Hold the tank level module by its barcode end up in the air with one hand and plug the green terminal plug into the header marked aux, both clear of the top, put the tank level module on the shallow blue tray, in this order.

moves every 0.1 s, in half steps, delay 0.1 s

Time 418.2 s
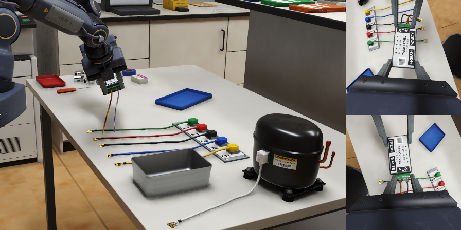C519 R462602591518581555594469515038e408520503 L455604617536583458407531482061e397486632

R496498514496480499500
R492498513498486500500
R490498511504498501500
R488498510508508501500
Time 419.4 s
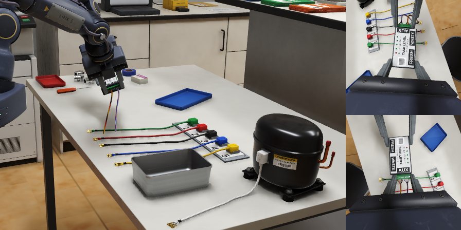C519 R462601589516583554593469519038e407520502 L456603615536582455407531482061e398487633

R498498502500500500500
R497498504
hold
hold
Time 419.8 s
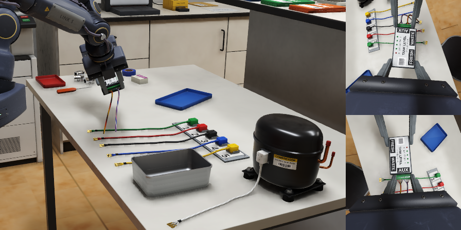C519 R462602590516583554593469519038e408520502 L456604616536582456407531482061e398487633

hold
R496498499500500500510
R496498499500500500506
hold
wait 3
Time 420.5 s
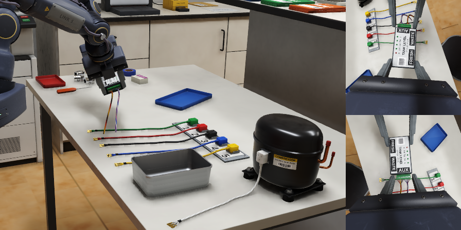C519 R462602590516583554593469519047e408520503 L456604616536582456407531482061e398487633

R498500498496500499500
R501502496490502497500
R501502494483506495500
R502502490475508494500
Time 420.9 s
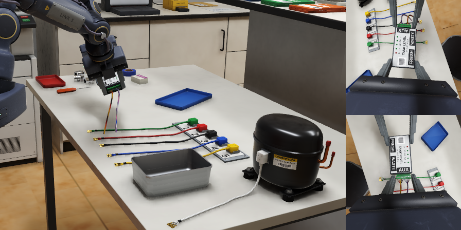C519 R462602589517584551593469520044e407519504 L456604616536582456407531482061e398486633

R502504488471510494500
R502504488469510493500
R502502488473510494500
R499500492478506497500
